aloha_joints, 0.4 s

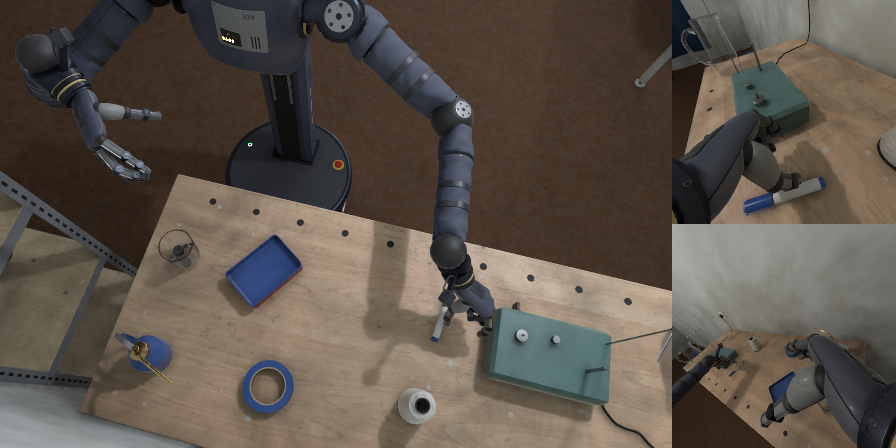R joints 65 30 -25 113 -102 80 -107, 497 -32 400, -17 82 -55, 98 21 0, 96, tips 15 -12 123, 21 106 124, 4 106 125, -13 107 122, -28 104 102. L joints 43 63 -40 66 32 -62 99, 607 653 57, 44 -4 -90, -9 -100 0, 41, tips 15 -8 124, 15 -85 125, 6 -43 74, -10 -40 66, -22 -39 60. Torso joints 731. Camera 850 396 1153, -35 -8 -93, -24 97 1
[0.750, 1.094, -0.693, 1.159, 0.562, -1.074, 1.731, 0.43, 0.015, -0.008, 0.124, 0.015, -0.085, 0.125, 0.006, -0.043, 0.074, -0.010, -0.040, 0.066, -0.022, -0.039, 0.060, 1.128, 0.521, -0.443, 1.974, -1.787, 1.404, -1.871, 1.00, 0.015, -0.012, 0.123, 0.021, 0.106, 0.124, 0.004, 0.106, 0.125, -0.013, 0.107, 0.122, -0.028, 0.104, 0.102, 0.731]

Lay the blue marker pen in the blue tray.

[0.632, 1.158, -0.667, 1.295, 0.550, -1.017, 1.870, 0.34, 0.015, -0.014, 0.124, 0.015, -0.079, 0.125, 0.006, -0.043, 0.074, -0.010, -0.040, 0.066, -0.021, -0.039, 0.060, 1.128, 0.522, -0.443, 1.976, -1.787, 1.404, -1.869, 1.00, 0.015, -0.012, 0.123, 0.021, 0.106, 0.124, 0.004, 0.106, 0.125, -0.013, 0.107, 0.122, -0.028, 0.104, 0.102, 0.731]
